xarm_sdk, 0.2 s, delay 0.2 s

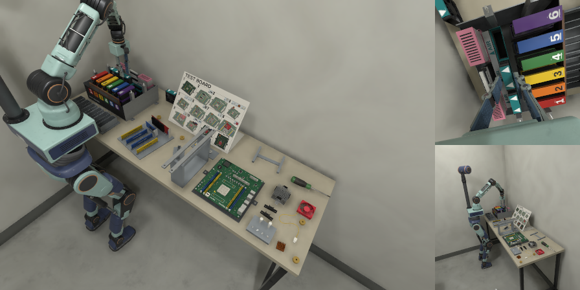R 527 213 178, 0 -1 -100, -100 0 0, 33. Base. Camera -302 -895 1009, 61 31 -73, 55 -83 11
arm.set_servo_cartesian([526.9, 213.4, 177.8, -180.0, -0.6, -90.2])
arm.set_gripper_position(203)
base.move(0.0, 0.0, 0.0)

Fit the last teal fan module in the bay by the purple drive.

arm.set_servo_cartesian([546.7, 177.5, 197.7, -180.3, -0.4, -89.6])
arm.set_gripper_position(259)
base.move(0.0, -0.1, 0.0)
